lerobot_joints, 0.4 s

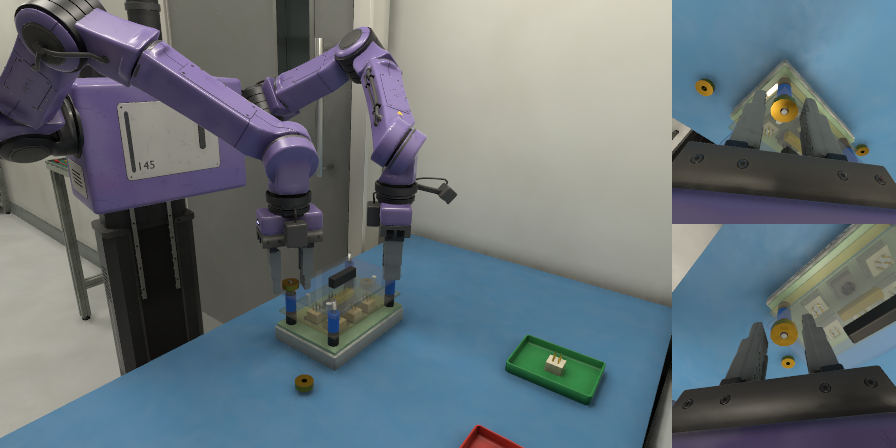R joints 128 -5 41 83 -17 -66 91, 502 17 109, 0 0 -100, 36 93 -1, 39. L joints 123 25 40 84 -32 -75 -77, 568 186 109, 0 0 -100, 70 -71 -1, 39. Torso joints 689. Base. Camera 1048 -372 457, -70 62 -35, 66 75 1
{"right_j1.pos": 128.0, "right_j2.pos": -5.0, "right_j3.pos": 40.7, "right_j4.pos": 83.4, "right_j5.pos": -16.9, "right_j6.pos": -66.1, "right_j7.pos": 91.2, "right_grip.pos": 42, "left_j1.pos": 122.9, "left_j2.pos": 24.7, "left_j3.pos": 39.6, "left_j4.pos": 84.5, "left_j5.pos": -32.0, "left_j6.pos": -74.7, "left_j7.pos": -77.3, "left_grip.pos": 41, "t1.pos": 689.4, "forward.pos": 0.0, "left.pos": 0.0, "turn_left.pos": 0.0}

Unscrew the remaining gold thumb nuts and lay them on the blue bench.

{"right_j1.pos": 130.6, "right_j2.pos": -8.3, "right_j3.pos": 36.6, "right_j4.pos": 83.5, "right_j5.pos": -10.6, "right_j6.pos": -63.3, "right_j7.pos": 109.4, "right_grip.pos": 6, "left_j1.pos": 120.2, "left_j2.pos": 27.3, "left_j3.pos": 44.1, "left_j4.pos": 84.5, "left_j5.pos": -35.8, "left_j6.pos": -77.2, "left_j7.pos": -97.4, "left_grip.pos": 3, "t1.pos": 690.5, "forward.pos": 0.0, "left.pos": 0.0, "turn_left.pos": 0.0}
